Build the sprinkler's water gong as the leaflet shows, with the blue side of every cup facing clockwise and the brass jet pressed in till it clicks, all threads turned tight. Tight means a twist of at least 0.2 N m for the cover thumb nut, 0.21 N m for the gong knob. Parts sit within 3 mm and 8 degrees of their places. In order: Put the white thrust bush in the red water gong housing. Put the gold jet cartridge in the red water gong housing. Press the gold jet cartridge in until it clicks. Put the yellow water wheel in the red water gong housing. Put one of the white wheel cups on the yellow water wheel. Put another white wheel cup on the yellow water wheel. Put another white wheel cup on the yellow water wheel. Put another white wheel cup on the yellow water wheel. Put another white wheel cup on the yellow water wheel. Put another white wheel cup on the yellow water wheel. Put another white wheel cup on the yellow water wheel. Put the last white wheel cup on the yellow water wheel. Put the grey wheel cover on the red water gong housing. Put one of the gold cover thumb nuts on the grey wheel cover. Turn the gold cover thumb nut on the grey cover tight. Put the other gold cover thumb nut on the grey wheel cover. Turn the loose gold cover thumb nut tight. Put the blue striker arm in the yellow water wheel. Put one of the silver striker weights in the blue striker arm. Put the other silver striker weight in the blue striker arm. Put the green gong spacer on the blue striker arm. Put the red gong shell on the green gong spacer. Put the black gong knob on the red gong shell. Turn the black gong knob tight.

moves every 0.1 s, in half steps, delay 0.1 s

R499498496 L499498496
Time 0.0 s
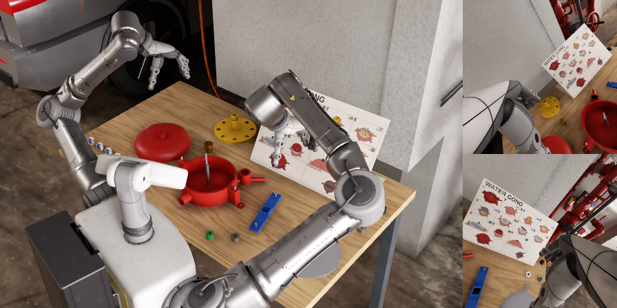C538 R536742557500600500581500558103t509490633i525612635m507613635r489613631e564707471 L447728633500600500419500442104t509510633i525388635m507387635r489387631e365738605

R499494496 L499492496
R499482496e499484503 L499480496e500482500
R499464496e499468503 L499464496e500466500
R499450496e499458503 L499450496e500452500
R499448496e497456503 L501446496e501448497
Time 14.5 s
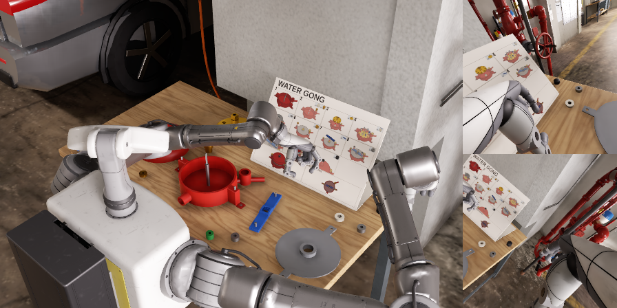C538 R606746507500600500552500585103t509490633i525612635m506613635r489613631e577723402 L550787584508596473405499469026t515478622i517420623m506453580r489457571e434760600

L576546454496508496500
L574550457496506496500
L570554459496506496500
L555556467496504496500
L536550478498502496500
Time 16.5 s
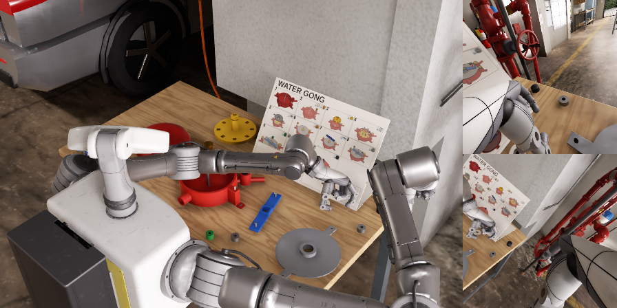C538 R606746507500600500552500585071t509490633i517608636m507547581r489542576e577723402 L575807569508594467403500477026t515478622i517420623m506453580r489457571e457768582

R493502507500502500500t501505501i499500500 L492490503500502500500
R484516522502508502500t501508501i499497500 L479472510500504500500
R474534541502516502500t502510501i500494500 L458456524502506500500
R463548558502524504500t502510500i501491500 L433450539504510502500
R459556570505530506500t501509499i500491499 L418454548504514502500e439472556
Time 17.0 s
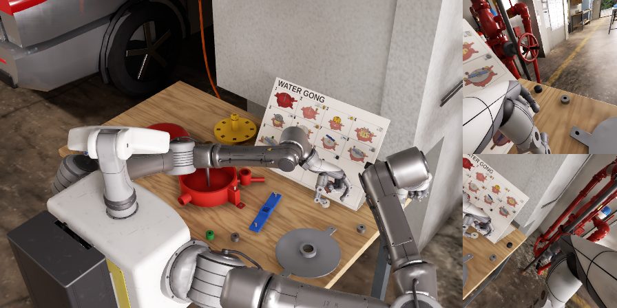C538 R602751514498600501560500580058t510500634i516602636m507547581r489544571e579726406 L569801573507595468402500480026t515478622i517420623m506453580r489457571e454766586

R457560572507536505500t502509496i500491496 L413458553504516502500
R459560570509540505500t502509493i500491492 L409462553506518501500
R458560568509544507500t502509491i500491490 L409466553508520501500
R456560569511546507500t502509492i500491492 L409470553508522501500
R457560571511548505500t501504496i500496496 L407470553506522501500
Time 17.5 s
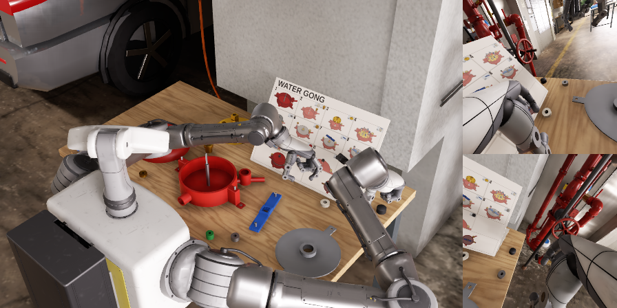C538 R592768533493599510585501553034t514516626i516585626m507547581r489544571e582742427 L545791587502597474400501496026t515478622i517420623m506453580r489457571e434760600

R457560571510550503500t500502498i500496499 L407472555506522503500
R457560571512550501500 L407472555508522501500
R457562571512550501500t500501499 L407474553508524499500
R455560571512548501500t500502500 L407476553508524499500
R455560571512546499500t500500501i500499500 L407476555508524501500
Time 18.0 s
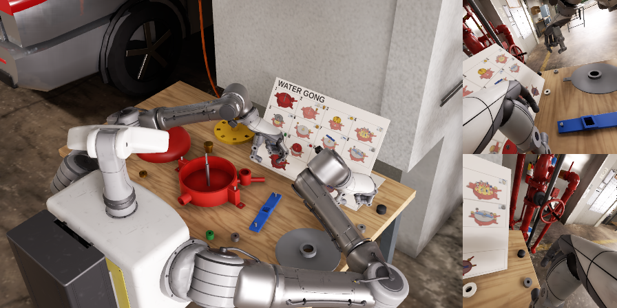C538 R580785553498597523600500509028t515519622i517580624m507547581r489544571e576761453 L520785602498598482401501516026t515478622i517420623m506453580r489457571e413754607

R456562569510544499500t500505500i501494498m500500498r500500499e445546598 L407476553508524499500
R458562568510540499500t500501500i500501500m500500499r501500500e443538592 L405478553508524499500
R458560568510536497500t500501499e438532588 L405478553508522499500
R460556564508530497500m500500501r500500501 L407478553508522499500
R467544551506522497500i500501500 L407478553508522497500
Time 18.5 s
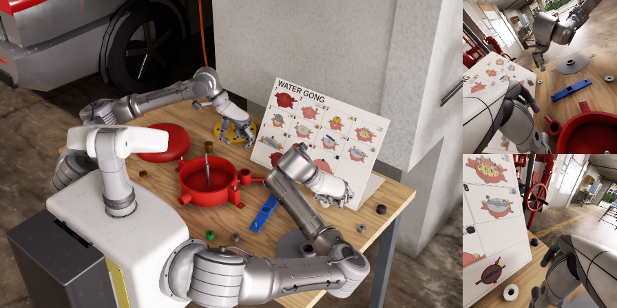C538 R569802573509595530596500471025t515522622i517580624m507547580r490544571e561773479 L495779617497600491407500537026t515478622i517420623m506453580r489457571e394747610

R479530534504512498500 L407480553506520497500
R491514513 L407480553506518497500
L409480551506516499500e453474494
R502498496 L409480551506516499500
L412482551504514498500
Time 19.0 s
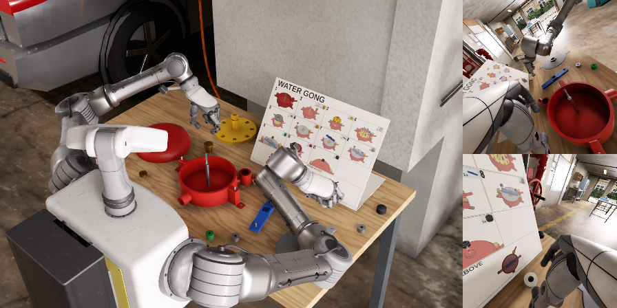C538 R565807580513594532593500464026t515521622i517580624m507547580r489544572e553776488 L470774632499600498415500552026t515478622i517420623m506453580r489457571e378741608

L428486541502510500500
L449490529502506500500
L475494512
R502498496
hold
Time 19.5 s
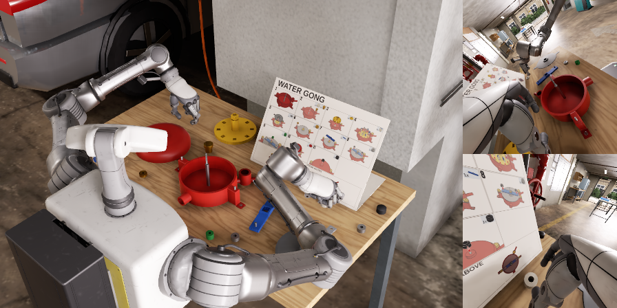C538 R565807580512594532593500464026t515521622i517580624m507547580r489544572e553776488 L456772641501600500419501558026t515478622i517420623m506453580r489457571e370738606

hold
hold
R505506508502502500500
R510514515
R507524513
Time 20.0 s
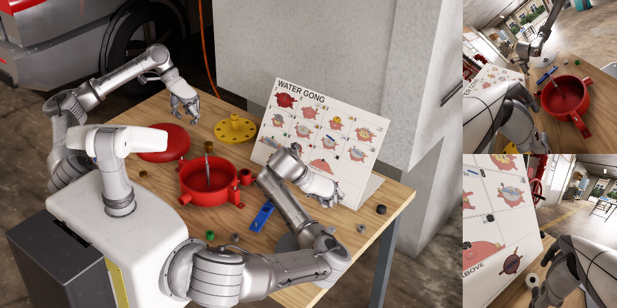C538 R566809581513594532593500463026t515521622i517580624m507547580r489544572e553776489 L456772641500600500418500558026t515478622i517420623m506453580r489457571e370738607

R503530506
R500526500
R500516498
R500508498
R500502498
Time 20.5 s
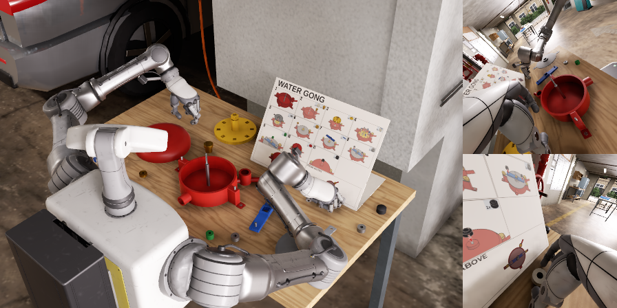C538 R567815583513594532593500463026t515522622i517580623m507547580r489544572e550778490 L456772641500600500418500558026t515478622i517420623m506453580r489457571e370738607

hold
Rt500500501
Rt500501500i500498500
Rt500504500i500495500
Rt501504500
Rt501504500i501495500
Rt501504501i501496501
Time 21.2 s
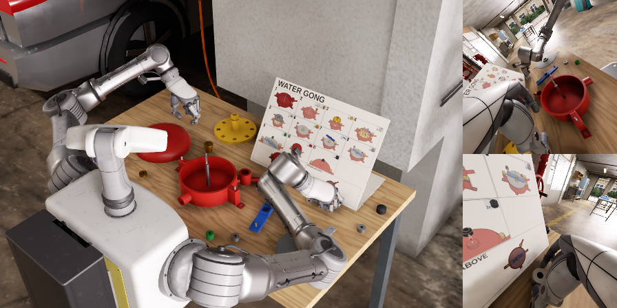C538 R567815583513594532593500463021t515524622i517576623m507547580r489544572e550778490 L456772641500600500418500558026t515478622i517420623m506453580r489457571e370738607

Ri500496501
Rt500504501i500496501
Rt501505500i500495500
Rt501505500i501495500
Rt500501499i500498499
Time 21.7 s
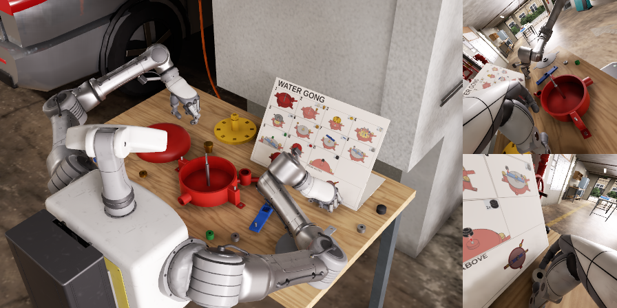C538 R567815583513594532593500463013t516529622i518571624m507547580r489544572e550778490 L456772641500600500418500558026t515478622i517420623m506453580r489457571e370738607

Rt500504499i500496498m500500498r500500498
Ri500495498m500500496r500500497
R500498498i501495499r500500497
R500490498t500504499m500500497r500500497e505490506
R498476498500498500500t500504499m500500497r500500497
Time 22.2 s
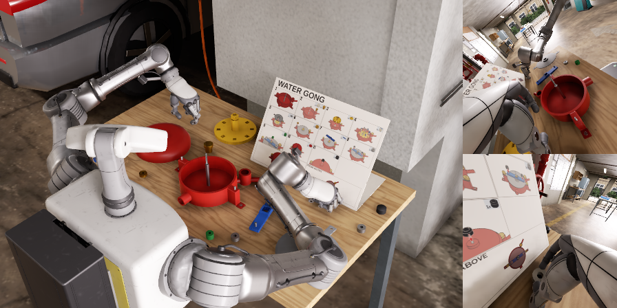C538 R567815583513594532593500463012t516530622i518570623m507547577r489544569e550778490 L456772641500600500418500558026t515478622i517420623m506453580r489457571e370738607

R492452499500490500500t500503499i500497499m500500497r500500497
R480436500500478500500t500502500i500498499m500500497r500501497
R458428506500462500500e525470494
R439428514500450500500m500501500r500501500e526466496
R427436517500442500500m500500501e522470496
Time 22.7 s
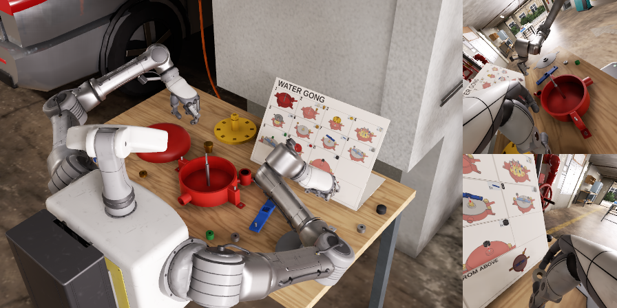C538 R562802584507594534598500479013t516530622i518570624m507547572r489545564e555773488 L456772641500600500418500558026t515478622i517420623m506453580r489457571e370738607

R421446518500438502500t500504499i500496499e520474496
R421454518500438502500e518474496
R424460519500436502500t500505499i501496499m500500499r500500499e514476499
R426466519500436502500t500506499i501495498m500501498r500500498e514474499
R427470517500436502500t500505499m500501497
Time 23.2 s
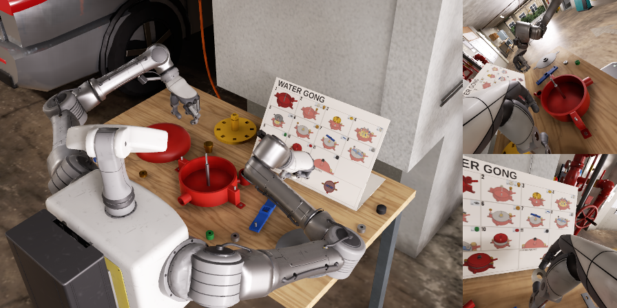C538 R540788590488594532594500535012t516530622i518570624m507547573r489545565e560765487 L456772641500600500418500558026t515478622i517420623m506453580r489457571e370738607

R428472519500436502500t500505499r500501498
R428474519502436502500t500505499
R426476519502436502500
R426476521502436502500
R424478521500438502500e493466529
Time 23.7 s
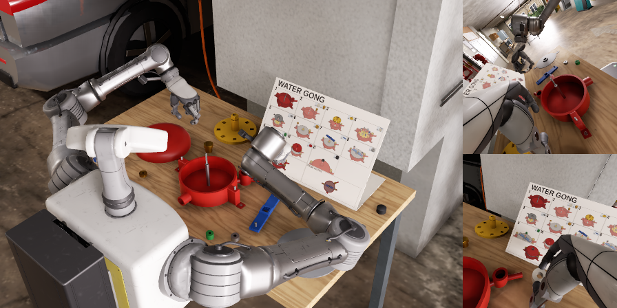C538 R519782595473594519558500582012t516530622i518570623m507548570r489546562e562759489 L456772641500600500418500558026t515478622i517420623m506453580r489457571e370738607

R420480522500438502500e489460535
R414480522500436502500e478466544
R410482525502436502500e467468553
R404484527502438502500e456470561
R402486526500442502500
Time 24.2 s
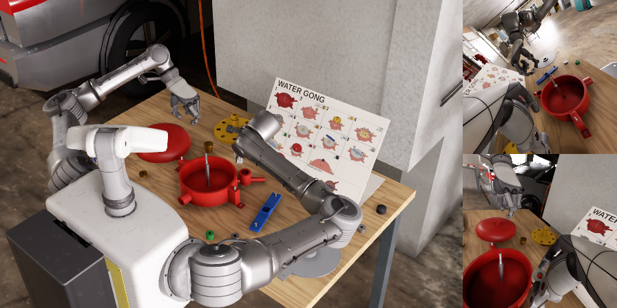C538 R497777601466594500502500600012t516530622i518570623m507548570r489546562e558749500 L456772641500600500418500558026t515478622i517420623m506453580r489457571e370738607

R406492523500452502500
R420498520502464502500
R447504511502478502500
R472506505500488500500
R490504501t500504499i500496499
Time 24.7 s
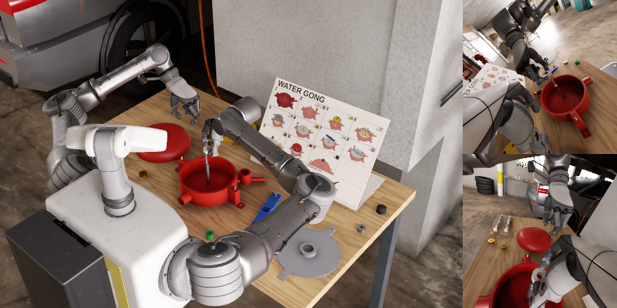C538 R474776606468594487462500593012t516530622i518570623m507548570r489546562e544745513 L456772641500600500418500558026t515478622i517420623m506453580r489457571e370738607

Rt500503499i500497499m500500501r500499501
Rm500499502r500499502
R500498496t500503499r500499502
Rm500499502
hold
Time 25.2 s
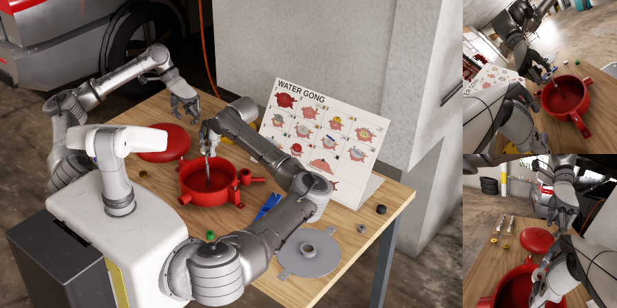C538 R473777607469594486460501592012t516530622i518570624m507547573r489545564e543745514 L456772641500600500418500558026t515478622i517420623m506453580r489457571e370738607

hold
R502496496
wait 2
R500498496
hold
R500502496502500502500
R502506498
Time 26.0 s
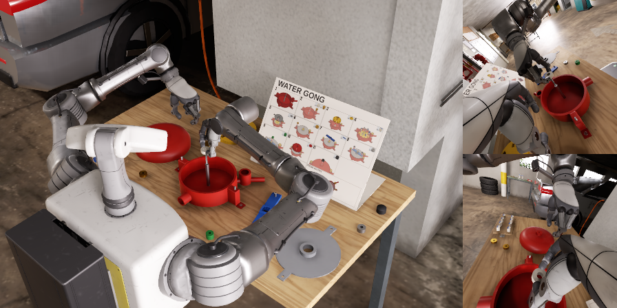C538 R473777606469594486461500592012t516530622i518570624m507547573r489545564e543745514 L456772641500600500418500558026t515478622i517420623m506453580r489457571e370738607

R502510498502500500500
R500514496
R500522496
R500532496
R500536498
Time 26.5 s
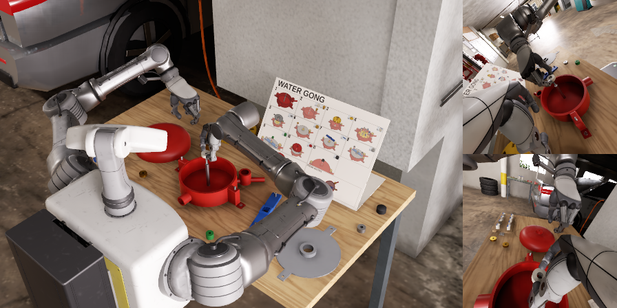C538 R473782607468594487461499592012t516530622i518570624m507547573r489545564e543748513 L456772641500600500418500558026t515478622i517420623m506453580r489457571e370738607

R500538498
R502532496
R502522496
R500512496
hold
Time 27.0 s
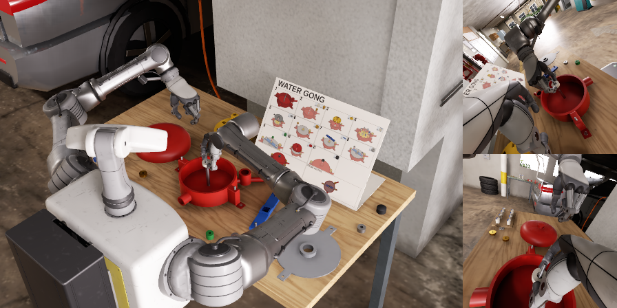C538 R473790607468594487461499592012t516530622i518570624m507547573r489545564e542753512 L456772641500600500418500558026t515478622i517420623m506453580r489457571e370738607

hold
hold
R502484496
R502474496
R500480496
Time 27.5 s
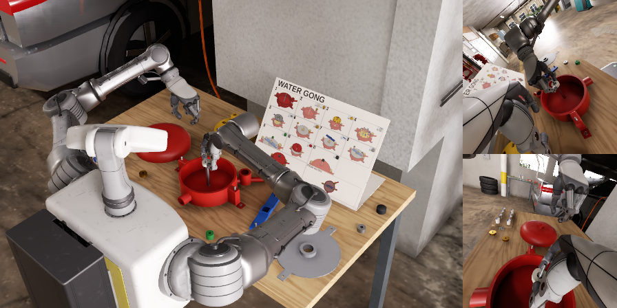C538 R473789607469594487460499592012t516530622i518570624m507547573r489545564e542753512 L456772641500600500418500558026t515478622i517420623m506453580r489457571e370738607

R500490498
R500496498
hold
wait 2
R500498498
R502504498500500502500
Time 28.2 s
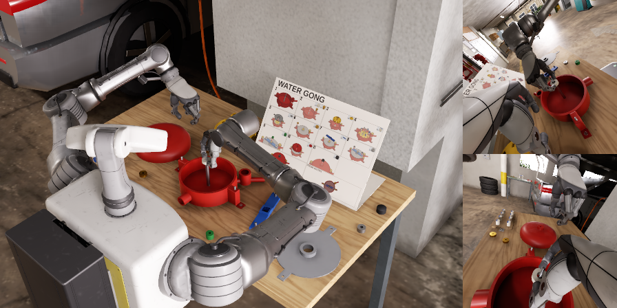C538 R473788607468594487461499592012t516530622i518570624m507547573r489545564e543752513 L456772641500600500418500558026t515478622i517420623m506453580r489457571e370738607

R500510498
R500514496500500500500
R500512496
R500506496
hold
